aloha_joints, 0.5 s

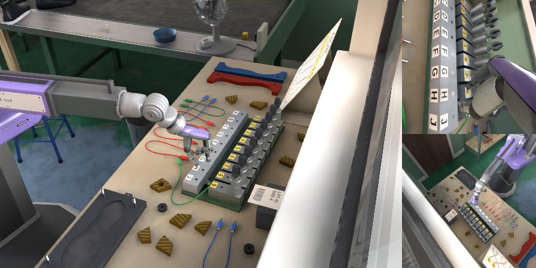R joints -23 89 186 6 -46 -46, 783 318 89, 36 -22 -91, 53 85 0, 8, tips 15 28 122, 15 67 123, 7 36 86, -9 32 78, -18 32 70. Torso joints 590. Base. Camera 1395 -474 962, -48 63 -61, 81 58 -4
[-0.400, 1.553, 0.186, 0.101, -0.799, -0.807, 0.09, 0.015, 0.028, 0.122, 0.015, 0.067, 0.123, 0.007, 0.036, 0.086, -0.009, 0.032, 0.078, -0.018, 0.032, 0.070, 0.590, 0.000, 0.000, 0.000]

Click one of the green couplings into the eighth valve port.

[-0.337, 1.597, 0.194, 0.328, -0.978, -0.748, 0.09, 0.015, 0.029, 0.122, 0.015, 0.066, 0.123, 0.007, 0.036, 0.087, -0.009, 0.032, 0.077, -0.018, 0.032, 0.071, 0.590, 0.000, 0.000, 0.000]
